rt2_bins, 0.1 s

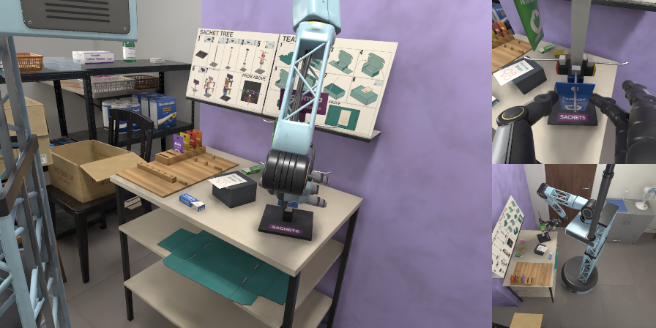R 574 3 159, 51 69 -51, 80 -59 0, 57, tips 0 -41 176, 30 94 177, 0 39 178, -30 95 177. Base. Camera 111 -694 552, 39 84 -37, 92 -39 7

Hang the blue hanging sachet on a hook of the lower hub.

0 127 127 128 128 128 128 136 128 124 128 128 139 122 128 132 128 128 139 122 128 128 128
